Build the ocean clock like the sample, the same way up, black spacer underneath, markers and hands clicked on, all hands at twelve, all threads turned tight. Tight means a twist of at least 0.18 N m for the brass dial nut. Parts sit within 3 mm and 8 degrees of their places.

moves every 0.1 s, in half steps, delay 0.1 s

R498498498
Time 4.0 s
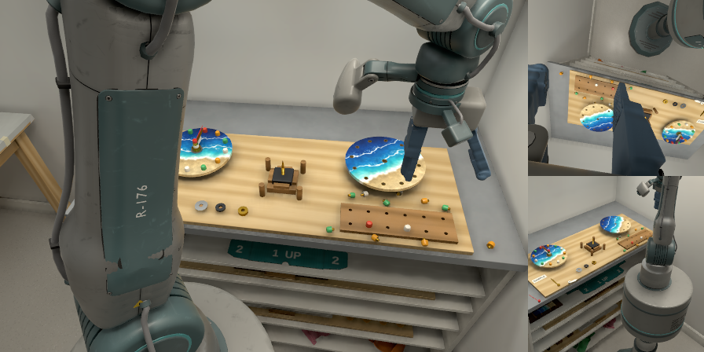C545 R556612360500600501402500521090e482508314

B505498500
B516492500
B530484500
B538480500
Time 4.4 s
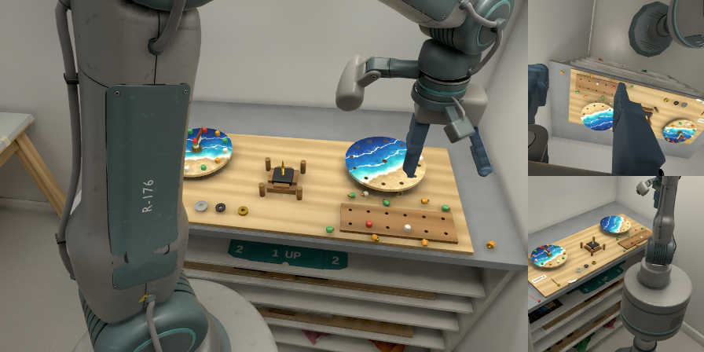C545 R560611365501600501402500521090e487508320

B539480500
B531484500
R492494493 B517491500
hold
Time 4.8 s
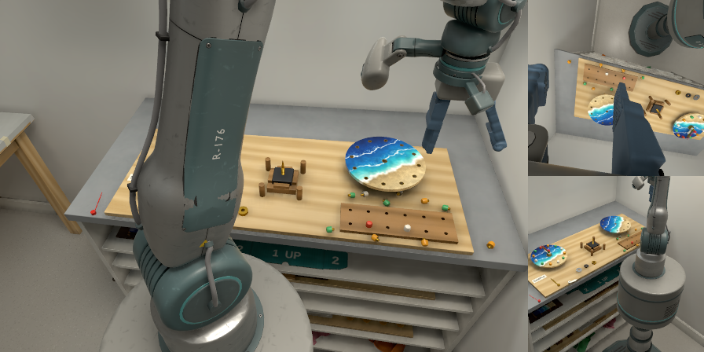C545 R571612378500600500402500521090e495508331

hold
hold
hold
hold
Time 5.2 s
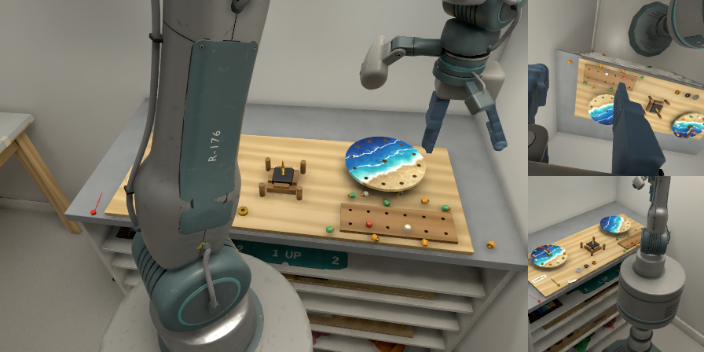C545 R570612376500600501402500521090e496508331

hold
hold
R478500503500498500500
R458502513500494502460
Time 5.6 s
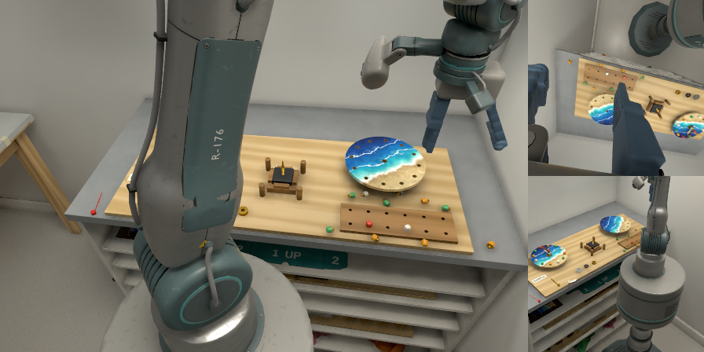C545 R568612377500600501402500521090e495507331

R427504522499488504460
R404506529499484506460
R386510534499480508460
R376510536499478508465
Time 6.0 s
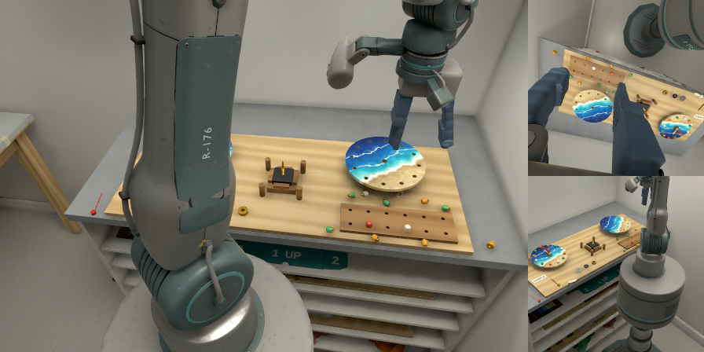C545 R550614383496600500401496509050e487506329

R372510539499474508500
R371512540501472508500
R371512540500472508500
R371510540500470508500
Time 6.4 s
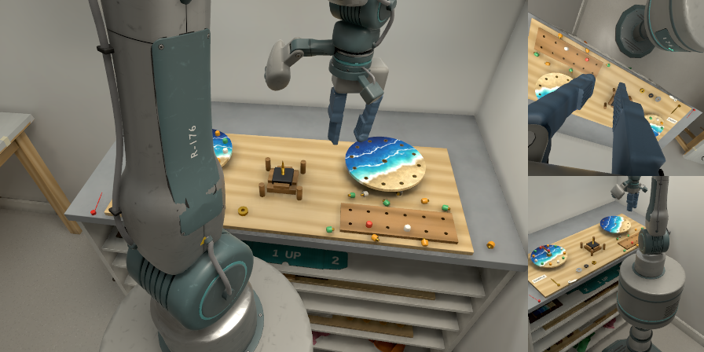C545 R523617392492600497401492490034e479504327

R371510540500468508500
R371512540499468508500
R371512541501468506500
R372512541501468506500
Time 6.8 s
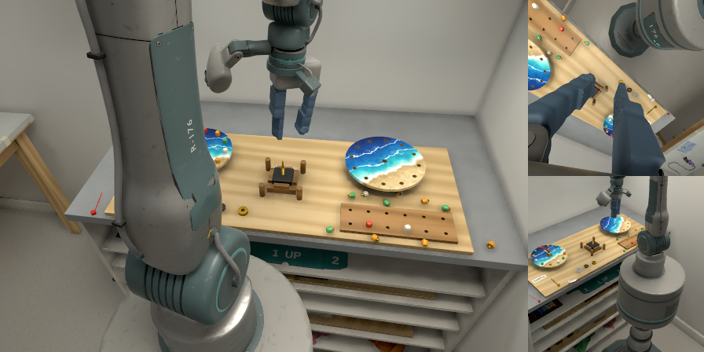C545 R496620401490599494406489467034e475504329

R372512540500466506500
R376510539500466506500
R389508536501472507500
R407508530501476507500
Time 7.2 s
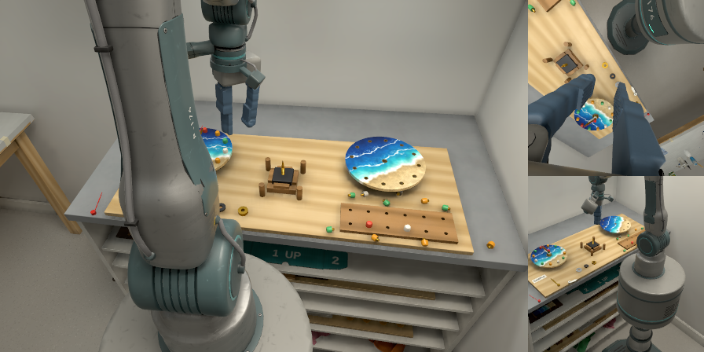C545 R470622409489599491417486446034e472506336

R434504521502484505500
R461502511501492503500
R483500504501496503500
hold
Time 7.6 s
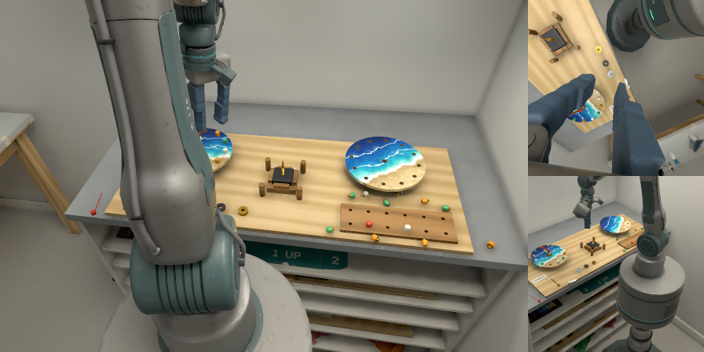C545 R460623413489599490422485439034e470506340

hold
hold
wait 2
R501496498
R501496496
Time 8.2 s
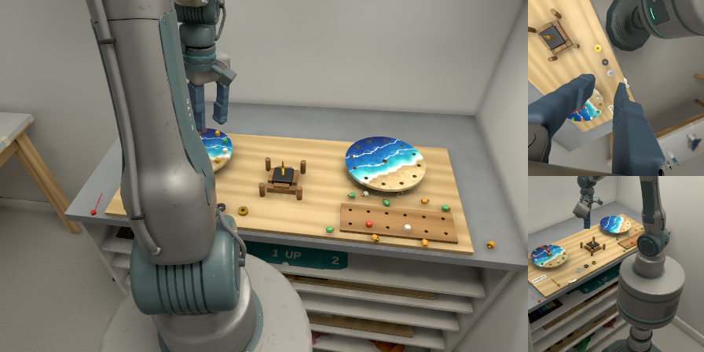C545 R460623413488599490422484439034e470506340

R501496496
hold
hold
hold
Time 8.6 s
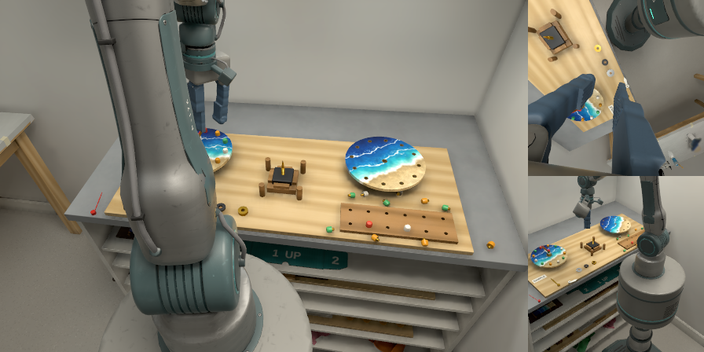C545 R460623412488599490422484439034e470506340

R501500498
R501506498e500510500
R499516497e500520500
R501526496e500530500
R501534498e500536500
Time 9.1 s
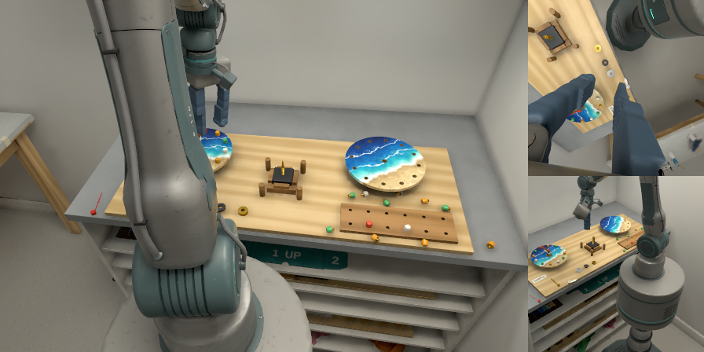C545 R460627412488599490422484439034e470510340

R501544498e501544503
R501550498e500546507
R499552497e500544507
R499544497e501542503
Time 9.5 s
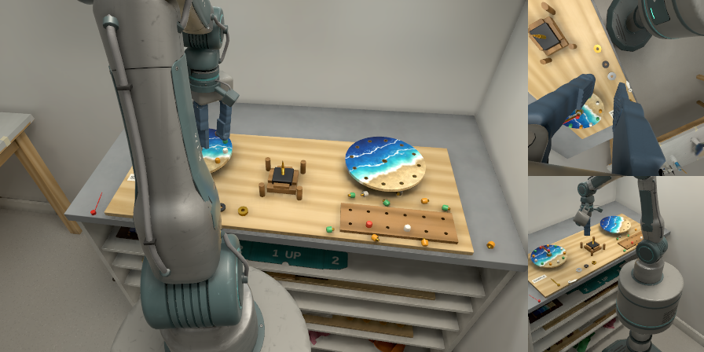C545 R460638413488599490422484439034e470520341

R499540497e500542500
R501538498e500542500
R501540498e499542502
R501538498e500542500
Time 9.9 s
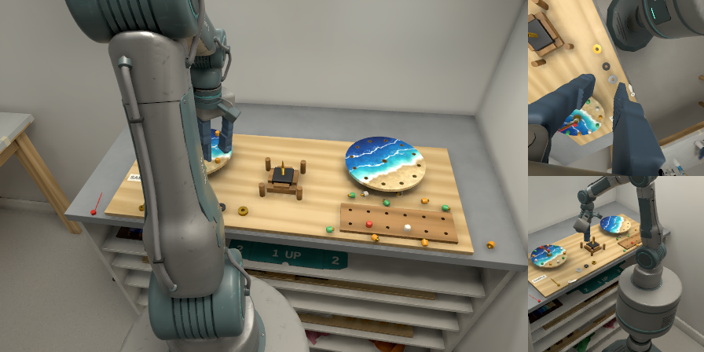C545 R460647413488599490422484439034e470529341

R499540497e500542500
R499542497e500542500
R501540498e500542500
R501540498e500542500
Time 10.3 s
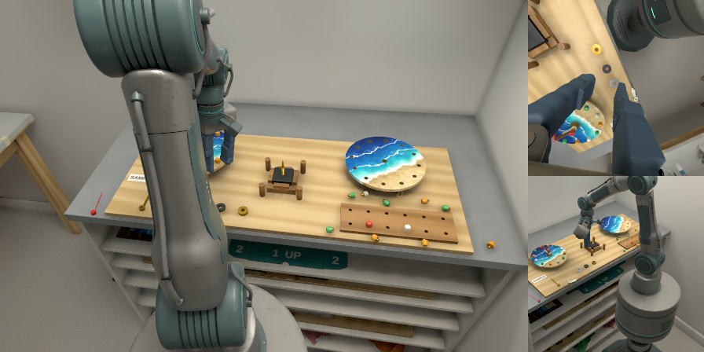C545 R460656412488599490422484439034e470538341

R501540498e500542500
R499542497e500542500
R499540497e500542500
R501540498e500542500
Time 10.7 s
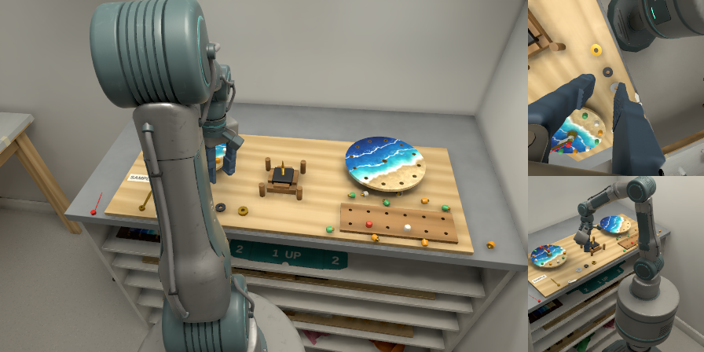C545 R460665412488599490422484439034e470547341

R501540498e500542500
R501540498e500542500
R499538497e500542500
R501540498e500542500
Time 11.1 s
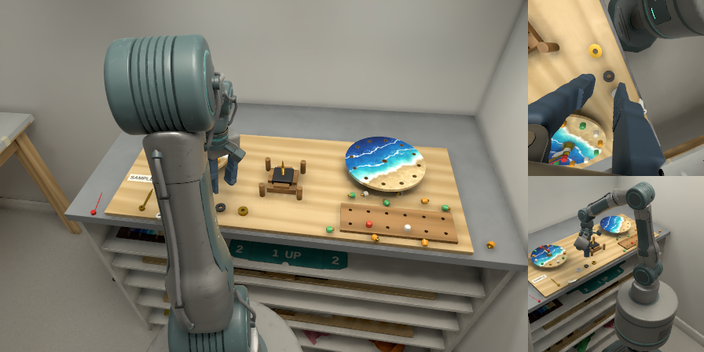C545 R460674412488599490422484439034e470556341

R501540498e500542500
R501536498e501542498
R499528497e500540493
R499518497e501528496
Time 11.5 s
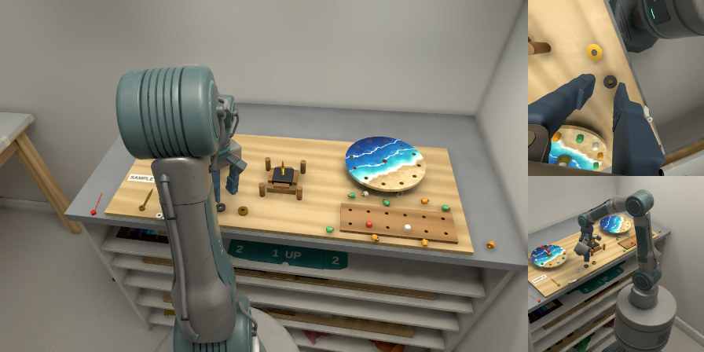C545 R460683412488599490422484439034e470565340

R501508498e500514500
hold
hold
hold
hold
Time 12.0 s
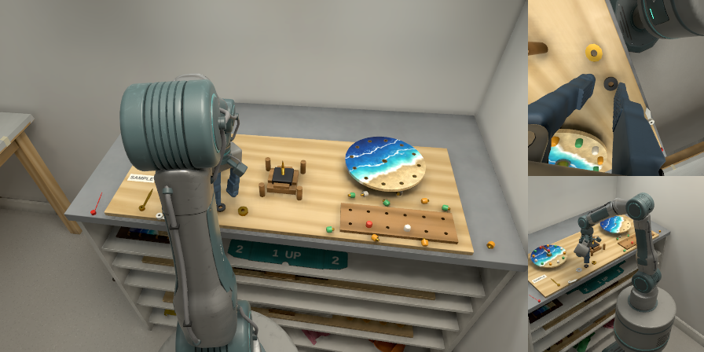C545 R460684412488599490422484439034e470567340

R493512496
R487526494
R485532493502500501500
R490530493
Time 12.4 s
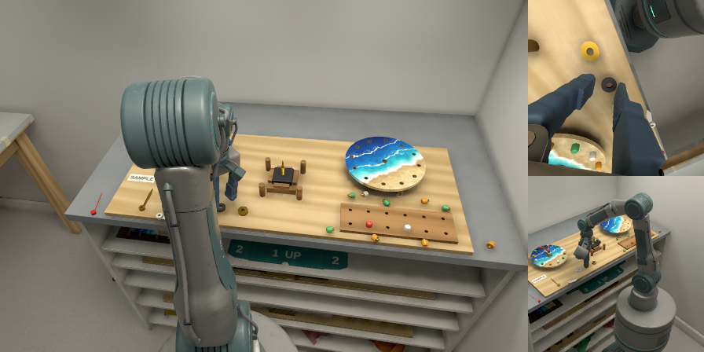C545 R458688412488599490422484439034e469568342

R496526495
R498522499
R501512498
hold
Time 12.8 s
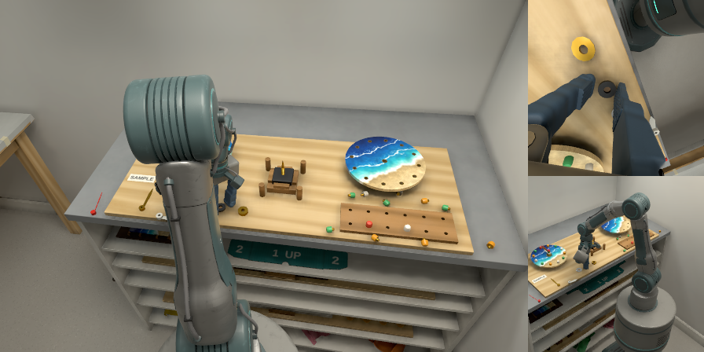C545 R457693412487599490422484439034e469568344

R499498497
hold
R501498498501500498488
hold
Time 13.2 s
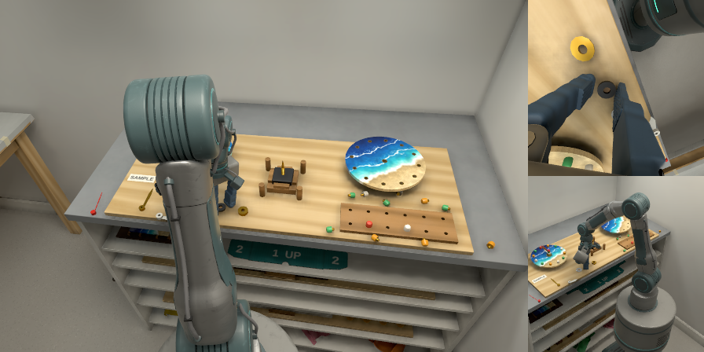C545 R457693412488599491422485439034e469568344

R499498497500500500500
hold
hold
R501498498500500500494
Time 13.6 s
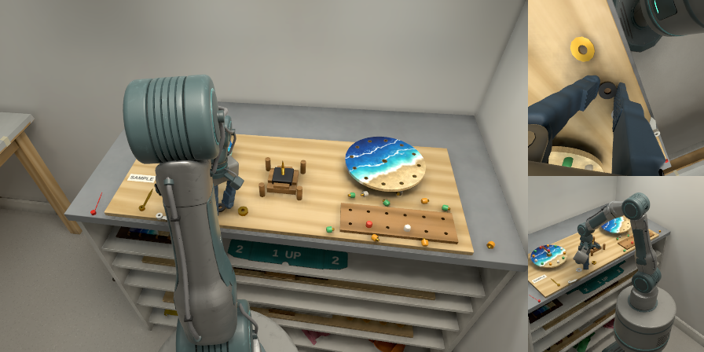C545 R457693411488599491422485439027e469568344

hold
hold
R501480498
R504460501502502501500
R522442510506506502500
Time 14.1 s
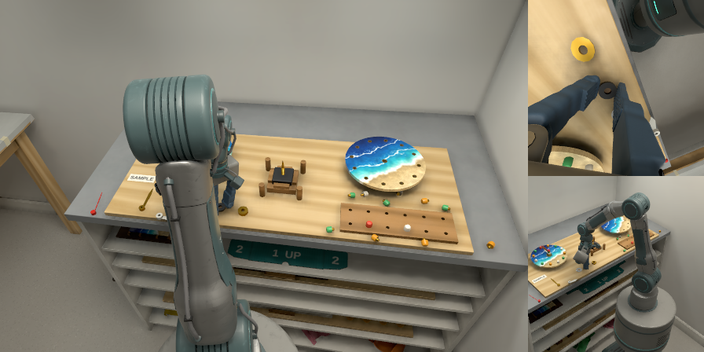C545 R457691412488599491422485439027e469568342

R546436525509512501500
R570434539507520500500
R588440548504524498500
R598448551501522498500
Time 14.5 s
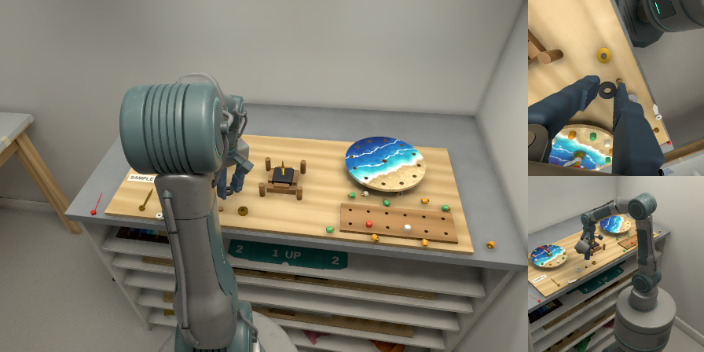C545 R469677418486599497416487448027e473567338

R599454553499522497500
R601460553498522499500
R600468552496520499500
R588488545494516498500
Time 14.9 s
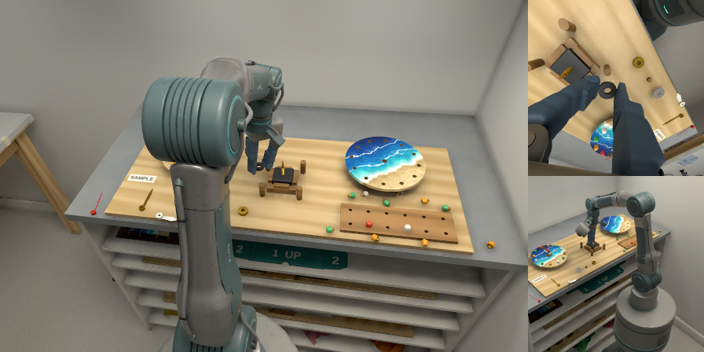C545 R490668430485599498409486462027e479569346

R569508535494512498500
R539522518496506499500
R511522505
R499512498
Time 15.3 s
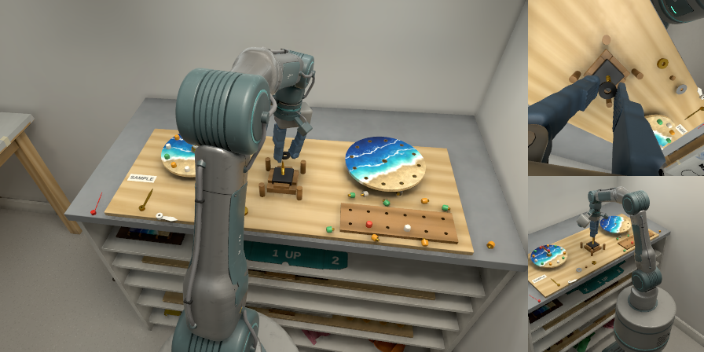C545 R503671436485599495406484469027e484573354

R497504497
hold
hold
hold
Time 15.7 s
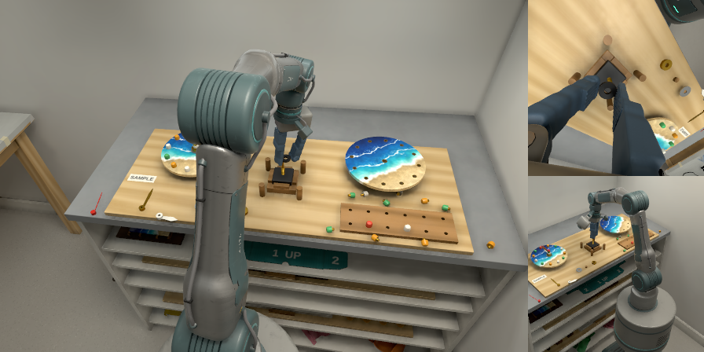C545 R502672436486599496406485469027e484573354

hold
hold
R498496500
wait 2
R499498498
hold
R495504497
R491512496496502499500
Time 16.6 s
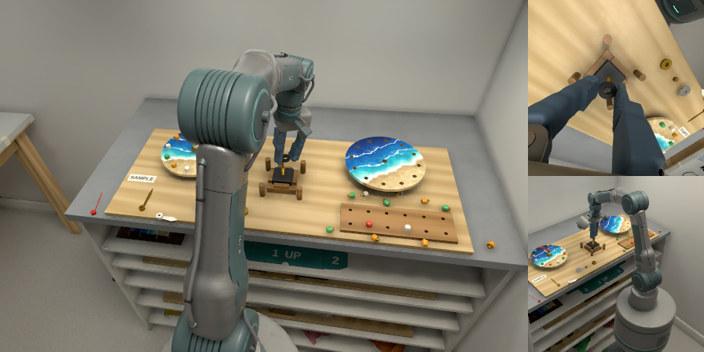C545 R502672436486599496406485469027e483573354

R491522496
R495528497498500501500
R497526497
R498518498
